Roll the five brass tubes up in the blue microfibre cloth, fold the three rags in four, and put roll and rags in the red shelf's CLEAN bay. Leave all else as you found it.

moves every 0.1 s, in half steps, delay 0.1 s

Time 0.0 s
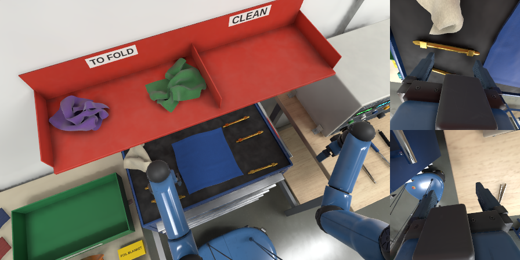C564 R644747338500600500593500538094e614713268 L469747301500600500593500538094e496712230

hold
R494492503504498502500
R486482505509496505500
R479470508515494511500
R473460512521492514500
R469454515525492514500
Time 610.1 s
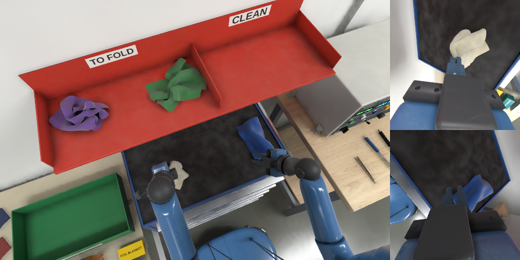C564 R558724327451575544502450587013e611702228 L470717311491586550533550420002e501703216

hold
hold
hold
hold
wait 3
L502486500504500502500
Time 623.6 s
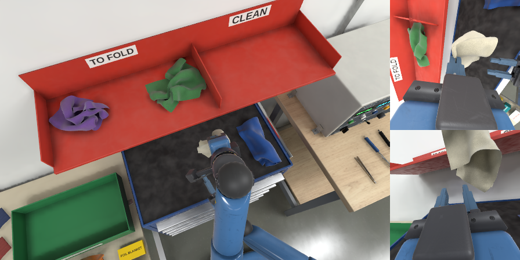C564 R511700306450462578584500554036e606703220 L514663319487570570527571434002e521684228

hold
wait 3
R502496496500498498500 L500502500501494494500
R501490492498494498500 L500502500503488488500
R503486490496490496500 L500504500504482482500
R505484486496488496500 L500504502506476477500
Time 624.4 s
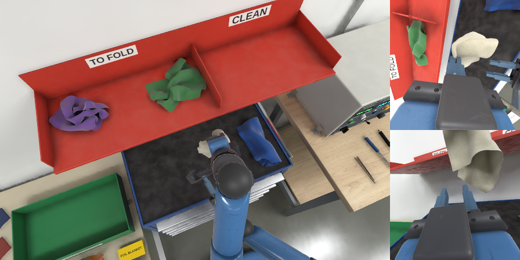C564 R511699306448463577583500555036e607703219 L513663319487570570533570437002e520684227

R505482484498486496500 L500506502506474475500
R507482485498486496500 L500506502506474475500
R505480486496486496500 L498506502506476475500
R505482486495486494500 L498506502506476475500
R509484487495490494500 L498504500504476476500
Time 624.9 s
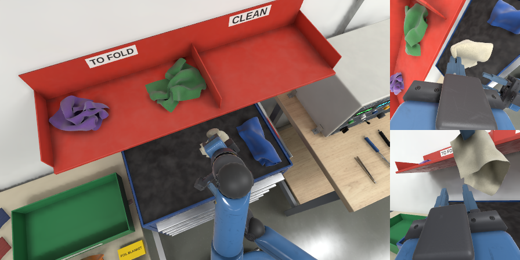C564 R512694302437468571575499566036e614704215 L513665320486569571562562452002e521685226

R511486489495492494500 L500500500502476476500
R511488491495492492500 L502498500502476474500
R513490493493492493500 L502500500504476474500
R513490493493492493500 L500500500504476474500
R513488489495492492500 L500500498502476474500
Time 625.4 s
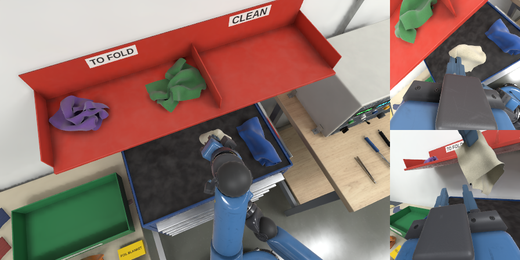C564 R515691299430476567569498572036e620704211 L513665320487570570584545471002e520684227

R511484489495492494500 L500498498502476474500
R513490493493494493500 L500498500502476476500
R516492499493496491500 L500500500502476474500
R516494501491500491500 L500500500500476474500
R516494503491502491500 L500500500500478474500
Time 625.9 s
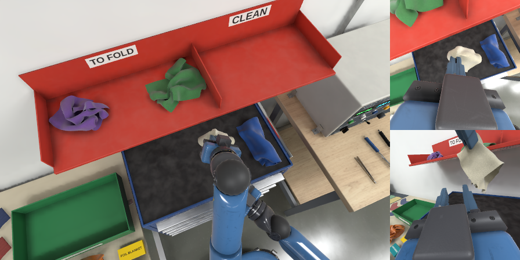C564 R519688297423485563564497577036e623704207 L513666320488572568597522493002e520684228

R516494505491502491500 L500498500499478472500
R516496503491500491500 L498498498499476472500
R516496503491500491500 L498500498500476474500
R518494502493500491500 L500500500500478474500
R520494504491502491500 L502498500498478472500
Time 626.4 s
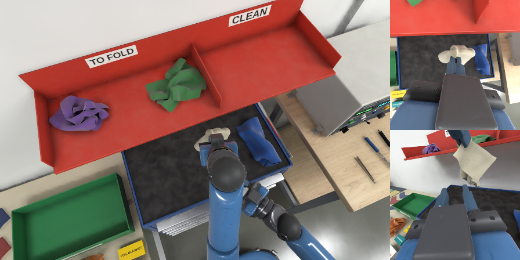C564 R523687298423498564564498577036e625704206 L513666320492575566599496516002e518682229

R524496504491504491500 L502500500498478472500
R529498505491506491500 L500500500498478472500
R529498505489508491500 L500498500496478472500
R529496505489508491500 L500498498496478472500
R529496505489506491500 L500500498498478472500
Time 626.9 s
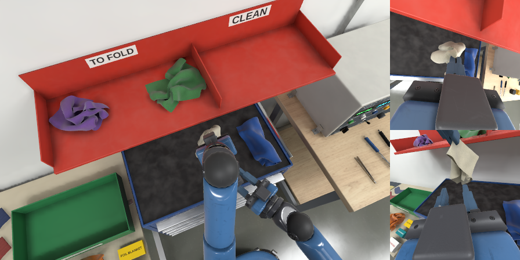C564 R530686299426511567567498574036e626704204 L513665320499578563589472537002e516680231

R529496505491506493500 L500500500498480472500
R524498504491506493500 L500500500496478472500
R518498504493506493500 L500498500496478474500
R510498503 L500498500496478474500
L500500500496478472500
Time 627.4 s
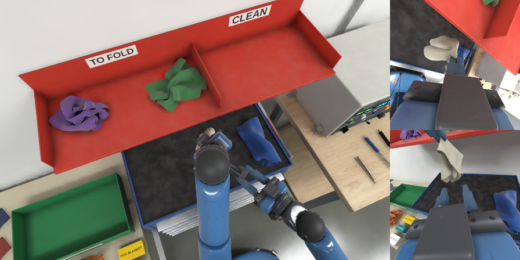C564 R538685301432522570571499570036e625704204 L513665320507579561568452555002e514679232

L500500500496476472500
L500500498496476474500
L500500498496478474500
L500500500496478474500
L500498500496482478500
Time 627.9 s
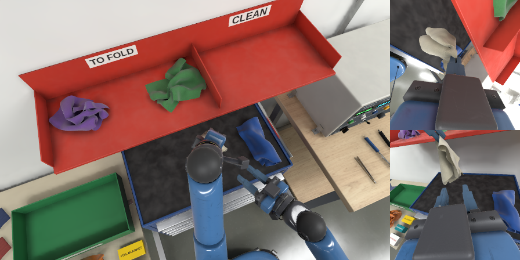C564 R538685301432522570572499570036e625704204 L513666320514579560540441570002e512679233

L500498500497486484500
hold
L500500500500498498500
hold
hold
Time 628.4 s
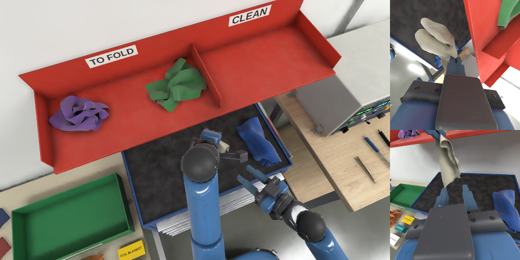C564 R538685301432522570572499570036e625704204 L513665320517579559525438575002e511679233

hold
hold
hold
hold
hold
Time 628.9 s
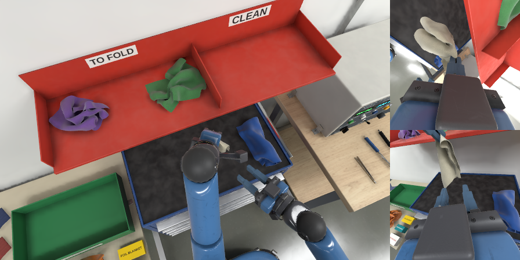C564 R538685301432522570572499570036e625704204 L513666320517579559525438575002e511679233

hold
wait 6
R503502506498494500490
R503504512498486500500
R504506520500480502500
R506508524500476502500
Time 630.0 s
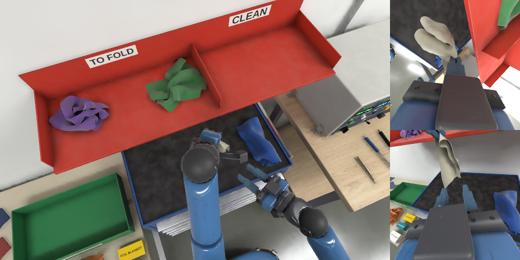C564 R538686302428523566568500573036e624704204 L513665320517579559525438575002e511679233

R508508523500474500500
R506508524500474500500
R504506524500474502500
R502508524500472502500
R494508527500472502500
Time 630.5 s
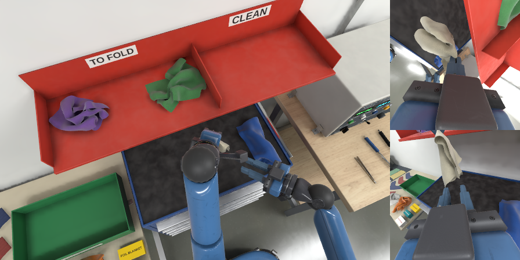C564 R540688309414522547548500588026e619704212 L513666320517579559525438575002e511679233

R484508527500474502500
R475508530500474502500
R469508531502476504500
R472506527502480504500
R480504518500484502500
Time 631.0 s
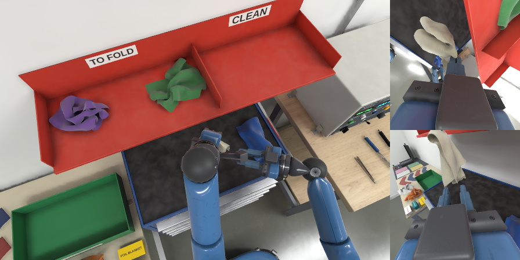C564 R535691317405519524524500597026e613702230 L513666320517579559525438575002e511679233

R489502509
hold
R502500498500500500500
hold
hold
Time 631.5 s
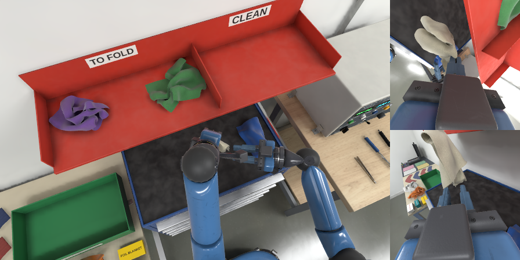C564 R532691320403517517517500599026e612700236 L513666320517579559525438575002e511679233

hold
hold
hold
R500498498
hold
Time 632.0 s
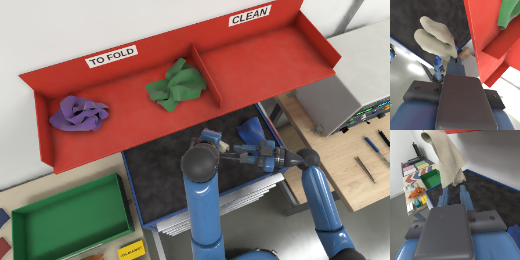C564 R532692320403518517517500599026e612700236 L513666320517579559525438575002e511679233

hold
R492502501
R484504503
R476504504
R472504504
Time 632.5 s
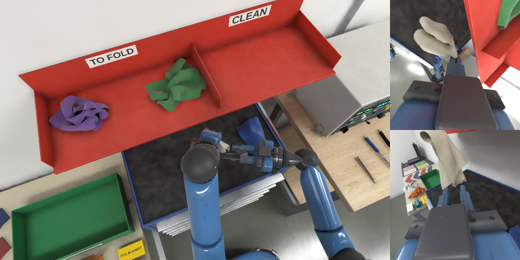C564 R530692320403518516517500599026e611700236 L513665320517579559525438575002e511679233

R470506505
R470504507
R474504504
R482504504
hold
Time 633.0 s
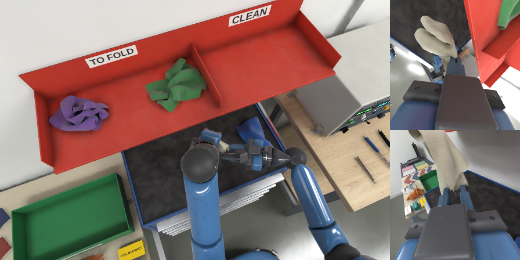C564 R522693321403518516517500599026e608699239 L513666320517579559525438575002e511679233

hold
hold
hold
hold
hold
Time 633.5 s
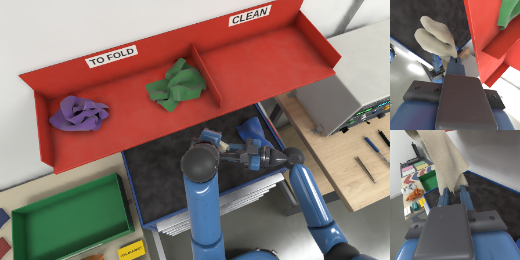C564 R521694322403518517517500599026e608699239 L513666320517579559525438575002e511679233

hold
R500498500500500500493
hold
hold
R500500498500500500493
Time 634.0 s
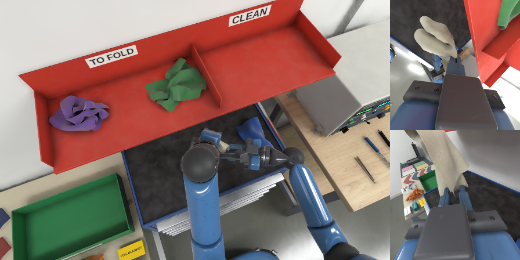C564 R521694322403518517517500599019e608699239 L513666320517579559525438575002e511679233

R500500498500500500493
R500500500500500500494
R500500500500500500496
R500498500500500500497
R500498500500500500497
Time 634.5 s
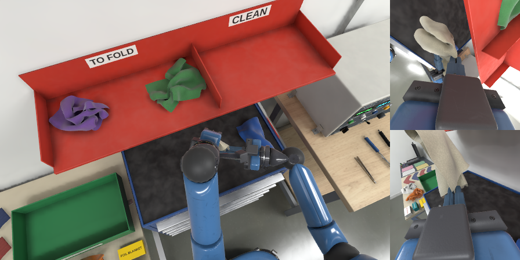C564 R521694322403518517517500599002e608699239 L513666320517579559525438575002e511679233

hold
R500500498
R500500498500500500497
hold
hold
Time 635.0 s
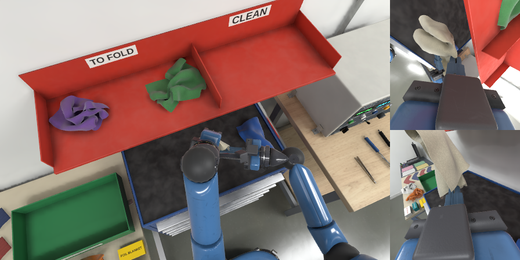C564 R521694321403518517517500599002e608699239 L513666320517579559525438575002e511679233

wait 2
R502494502505500493500 L500500498503504506500
R504486502511500487500 L498500496505508514500
R508480503515500483500 L496500496506510520500
R510476505518500478500 L494502497508512523500
R510474505518500476500 L494502497510514525500
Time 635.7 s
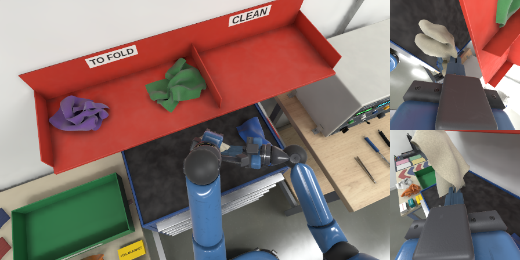C564 R522691322405524518517492598002e607698240 L513666320513578561534439571002e512680232

R508474503518502476500 L496502496510516527500
R506472503520502476500 L496502496508516527500
R506472503520500476500 L493502495508514525500
R504470504520500476500 L493502495510514525500
R504470504520500476500 L494502497510514527500
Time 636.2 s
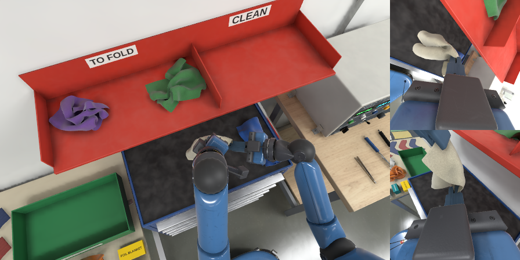C564 R524684323413542525513471595002e605697244 L511667319503575567558445559002e514683228

R504470504520500476500 L496502496510514527500
R504468504520500478500 L496500496510514525500
R502466502518500478500 L496500496508514525500
R502464504520500476500 L496502496508514527500
R502466504520500476500 L496502496510516527500
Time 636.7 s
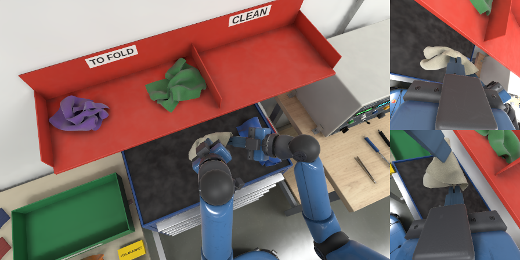C564 R526675324423554534505451587002e599693249 L510667318495568574578457545002e516687222

R502464502520500476500 L496502496510516525500
R500464502520500476500 L496500496510514525500
R502464502520502476500 L496500496510514525500
R502466502518502476500 L496500496510514525500
R502466504518500476500 L496500496510514527500
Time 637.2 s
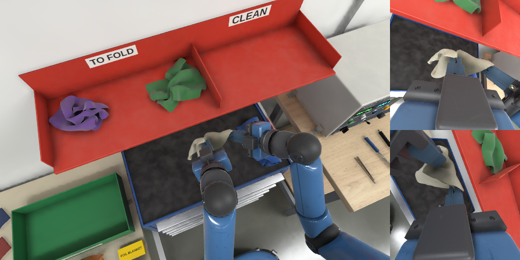C564 R526665325437563546492436576002e592689254 L508668317490558581592476529002e517692216

R502466504520500476500 L498502496508516527500
R502466504520500478500 L498500496508514525500
R504470504516502480500 L496502496508510521500
R504476504513502487500 L494506497503508516500
R504482502 L494508497499504510500
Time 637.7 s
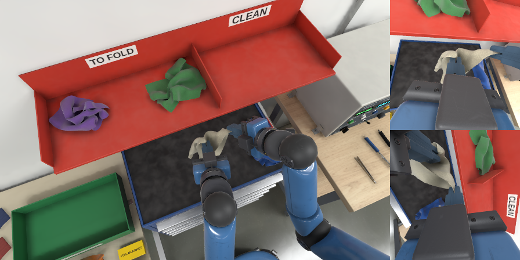C564 R526658326451566557476427564002e584684256 L508667317489547587599496515002e518695209

R506488503502502500500
hold
hold
hold
hold
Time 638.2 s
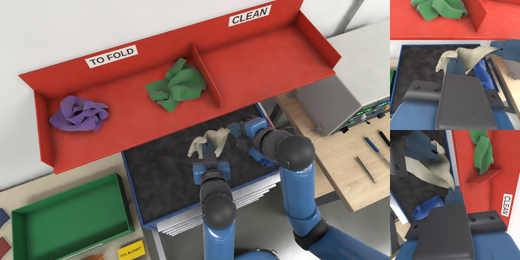C564 R526656326454566559474426562002e582683256 L508666317489546588599499512003e517696208

hold
hold
hold
hold
L500500500500500500500
hold
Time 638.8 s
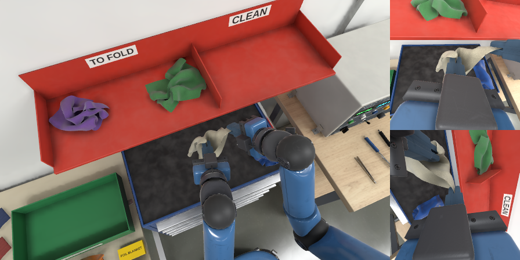C564 R526656326454566559474426562002e582683256 L508666317490545589599499512003e517696208

hold
hold
L500500500500500500500
hold
L498502498
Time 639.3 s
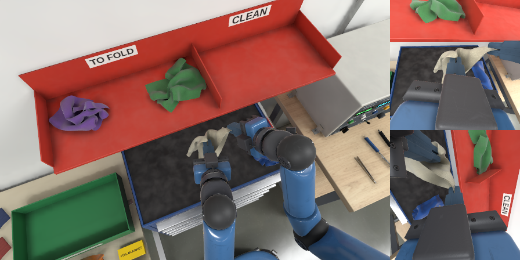C564 R527656326454566559474426562002e582683256 L509665317491544590599498511002e517696208

hold
hold
hold
L498504498498498500534
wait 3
R502496500
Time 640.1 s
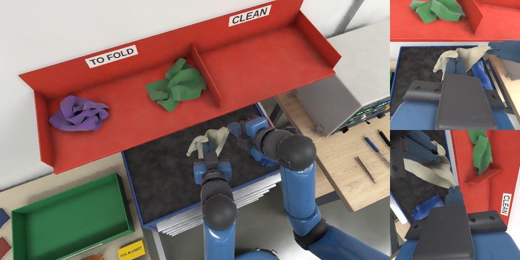C564 R527655327454566559474426562002e582683256 L509665317490544589599499512012e518696208

hold
hold
L500500500
hold
hold
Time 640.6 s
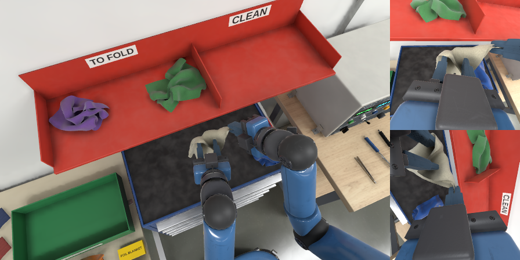C564 R527655326454566559475426562002e582683257 L508666317490544589599499512036e517696208

hold
hold
hold
hold
hold
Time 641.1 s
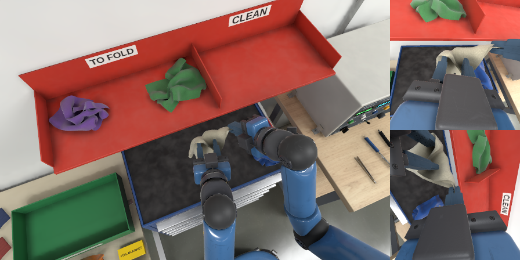C564 R527655326454566559475426562002e582683257 L508666317490544589599499512036e517696208

hold
hold
hold
hold
hold
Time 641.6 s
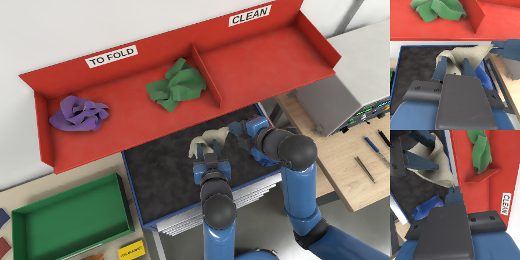C564 R527655326453566559475426562002e582683257 L508666317490544589599499512036e517696208

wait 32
L489510485494498503500
L479522472492498505500
L478528460
L480530452502502502500
L481536447506504501500
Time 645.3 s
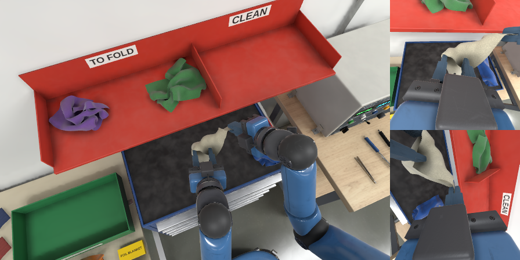C564 R527655327453566559475426562002e582683257 L505671310488547588599501512036e517698203

L481542447510506501500
L483546449512508501500
L486550453512508501500
L489554463510508501500
L492560473510508501500
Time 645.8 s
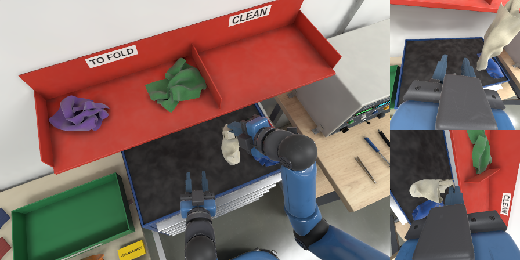C564 R527655326453566559475426562002e582683257 L500683296494538592600501506036e518704179

L494566482510506499500
L495570488508506499500
L495572490508506499500
L497570490508506499500
L497558492506506501500
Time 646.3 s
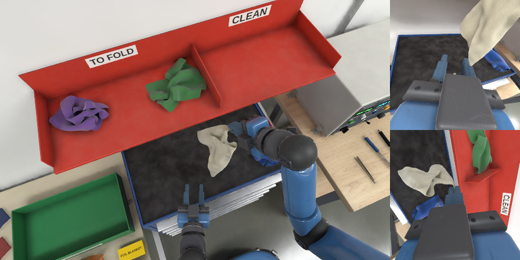C564 R527655326453566559475426562002e582683257 L498702292500530595600501499036e522704163

L497542494504504502500
L500522496502502500500
hold
L500500500
hold
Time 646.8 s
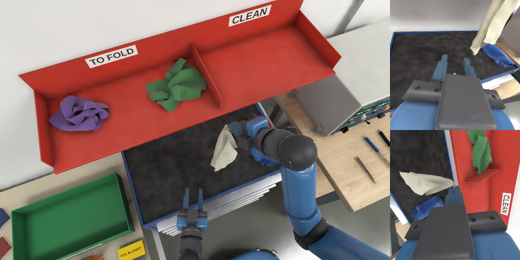C564 R527655326454566559475426562002e582683257 L498710291503527596600501497036e523703160

hold
hold
hold
hold
hold
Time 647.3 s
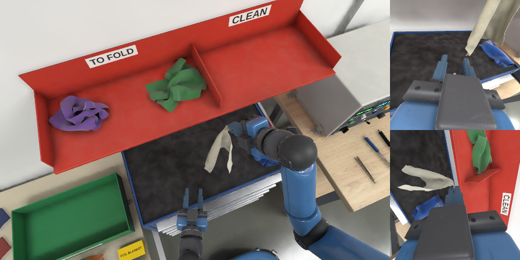C564 R527655326454566559475426562002e582683257 L498710291503527596600501497036e523703160

hold
hold
hold
hold
hold
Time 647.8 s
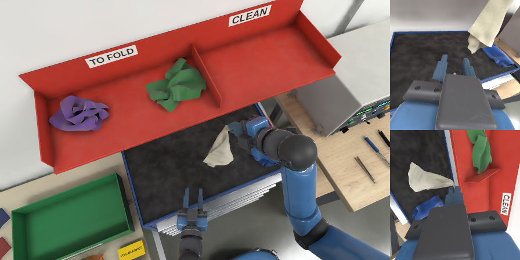C564 R527655326454566559475426562002e582683257 L498710291503527596600501497036e523703160

hold
hold
hold
hold
hold
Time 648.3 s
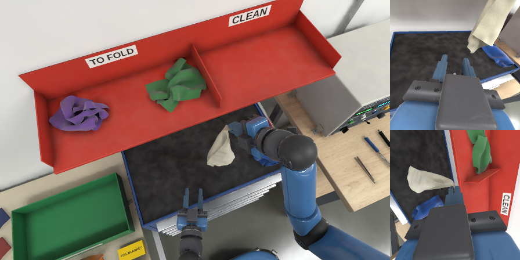C564 R527655326454566559475426562002e582683257 L498710291503527596600501497036e523703160

hold
hold
hold
hold
hold
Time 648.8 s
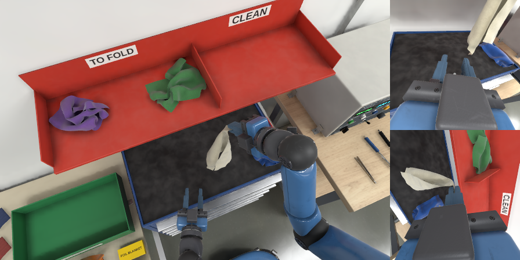C564 R527655326454566559475426562002e582683257 L498710291503527596600501497036e523703160

hold
hold
hold
hold
hold
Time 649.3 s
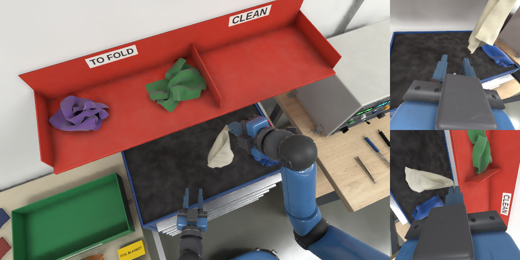C564 R527655326454566559475426562002e582683257 L498710291503527596600501497036e523703160

hold
hold
hold
hold
hold
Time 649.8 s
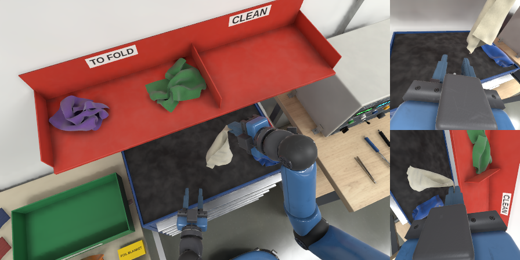C564 R527655326454566559475426562002e582683257 L498710291503527596600501497036e523703160

hold
hold
hold
hold
hold
